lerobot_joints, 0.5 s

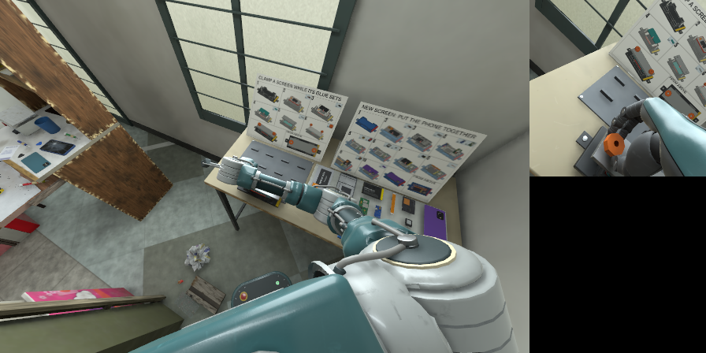R joints 32 21 -55 98 0 -98 85, 531 -70 60, 1 0 -100, 81 -58 0, 21, tips 4 29 123, 26 64 125, 6 66 126, -10 43 56, -22 41 51. Torso joints 839. Base. Head -18 57. Camera 120 -24 692, 51 -17 -84, -32 -95 0
{"j1.pos": 31.9, "j2.pos": 21.3, "j3.pos": -54.7, "j4.pos": 98.5, "j5.pos": 0.4, "j6.pos": -97.7, "j7.pos": 84.6, "grip.pos": 22, "thumb_x.pos": 3.9, "thumb_y.pos": 29.2, "thumb_z.pos": 123.2, "index_x.pos": 26.1, "index_y.pos": 64.2, "index_z.pos": 125.0, "middle_x.pos": 5.9, "middle_y.pos": 66.2, "middle_z.pos": 125.6, "ring_x.pos": -10.0, "ring_y.pos": 42.5, "ring_z.pos": 55.9, "little_x.pos": -21.7, "little_y.pos": 41.5, "little_z.pos": 50.7, "t1.pos": 838.6, "forward.pos": 0.0, "left.pos": 0.0, "turn_left.pos": 0.0, "pan.pos": -18.4, "tilt.pos": 57.3}

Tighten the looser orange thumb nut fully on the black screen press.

{"j1.pos": 31.8, "j2.pos": 21.1, "j3.pos": -54.6, "j4.pos": 98.3, "j5.pos": 0.3, "j6.pos": -98.0, "j7.pos": 84.9, "grip.pos": 47, "thumb_x.pos": 13.1, "thumb_y.pos": 17.5, "thumb_z.pos": 124.2, "index_x.pos": 24.6, "index_y.pos": 78.4, "index_z.pos": 125.1, "middle_x.pos": 6.1, "middle_y.pos": 76.0, "middle_z.pos": 125.7, "ring_x.pos": -10.0, "ring_y.pos": 41.0, "ring_z.pos": 61.7, "little_x.pos": -21.2, "little_y.pos": 40.0, "little_z.pos": 55.4, "t1.pos": 838.6, "forward.pos": 0.2, "left.pos": 0.1, "turn_left.pos": 0.0, "pan.pos": -18.4, "tilt.pos": 57.2}
